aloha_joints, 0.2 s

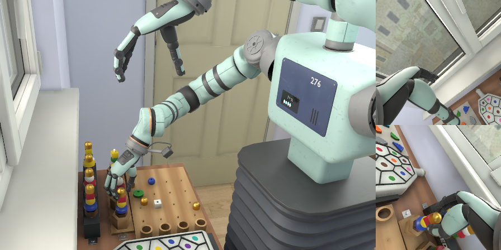R joints 33 39 -39 108 53 -85 60, 483 -146 121, -1 -1 -100, 95 30 -1, 26, tips 12 20 104, 20 58 105, 5 59 105. L joints 124 57 -83 100 121 -98 100, 482 83 530, 0 0 -100, -100 0 0, 81, tips 13 10 103, 18 -89 104, 3 -90 105. Torso joints 312. Base. Camera 637 590 705, -36 -82 -45, -93 37 8
[2.172, 1.001, -1.451, 1.744, 2.120, -1.716, 1.753, 1.00, 0.013, 0.010, 0.103, 0.018, -0.089, 0.104, 0.003, -0.090, 0.105, 0.576, 0.676, -0.689, 1.877, 0.919, -1.479, 1.054, 0.32, 0.012, 0.020, 0.104, 0.020, 0.058, 0.105, 0.005, 0.059, 0.105, 0.312, 0.000, 0.000, 0.000]

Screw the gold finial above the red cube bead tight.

[2.172, 1.000, -1.451, 1.742, 2.120, -1.716, 1.753, 1.00, 0.013, 0.010, 0.103, 0.018, -0.089, 0.104, 0.003, -0.090, 0.105, 0.653, 0.794, -0.738, 1.768, 1.267, -1.181, 0.386, 0.33, 0.013, 0.019, 0.105, 0.020, 0.059, 0.105, 0.005, 0.059, 0.105, 0.312, 0.000, 0.000, 0.000]
